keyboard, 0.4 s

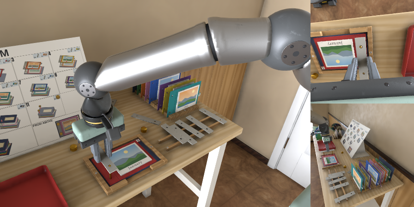R -109 467 482, 2 100 9, -80 6 -60, 21. Camera 536, 3 53 84, 100 -6 0

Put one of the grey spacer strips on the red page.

> f9 x5
